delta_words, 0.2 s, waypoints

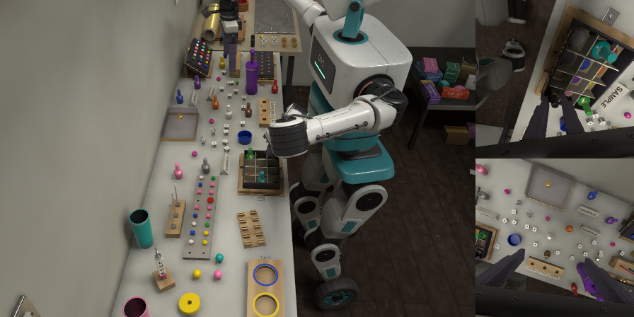R -32 768 1372, 0 100 0, -17 0 99, 128. L 126 966 1065, -20 91 37, -89 0 -46, 25. Base. Camera 1029, 0 69 73, 100 0 0

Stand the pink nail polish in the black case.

R right 0 L up 10
